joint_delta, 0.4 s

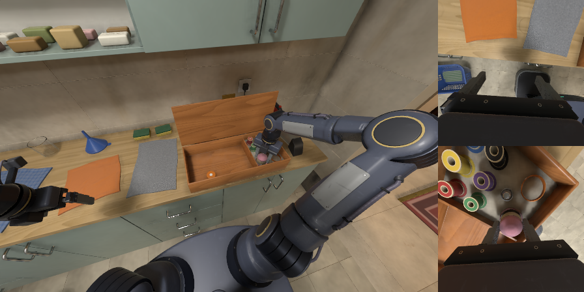R joints 55 21 48 107 -41 62 64, 400 -348 86, 0 0 -100, -79 -61 0, 49. L joints -29 -23 -33 115 -33 69 1, 315 361 221, 25 0 -97, 0 -100 0, 110. Torso joints 506. Base. Head -16 49. Camera 47 -22 657, 63 -19 -75, -28 -96 0

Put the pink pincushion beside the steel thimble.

R497507494502493493505497 B500500500
